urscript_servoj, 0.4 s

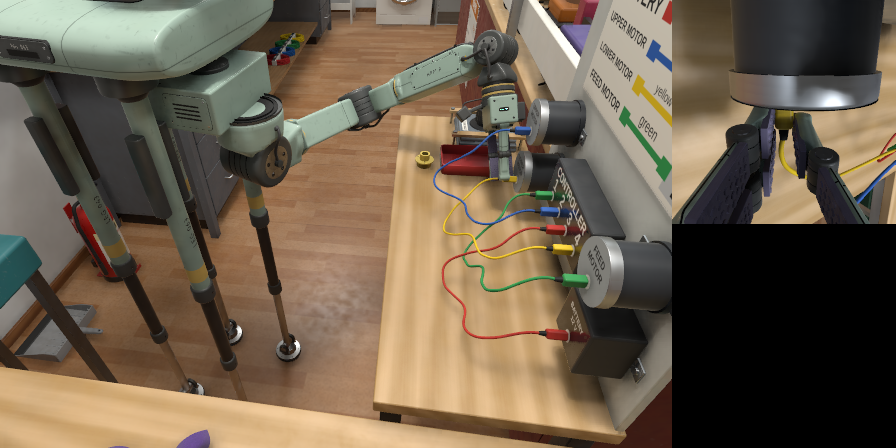R joints -77 81 59 97 -110 -95 -39, 707 158 95, 26 -54 -80, 16 -80 59, 12. Torso joints 573. Base. Camera 658 -647 598, -29 70 -65, 94 35 -4
servoj([-1.3365, 1.4161, 1.0225, 1.6933, -1.9278, -1.6577, -0.6800])
rq_move(230)
set_torso([0.573])
set_base([0.000, 0.000, 0.0000])

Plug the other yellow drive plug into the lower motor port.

servoj([-1.3380, 1.4115, 1.0209, 1.6964, -1.9306, -1.6559, -0.6848])
rq_move(191)
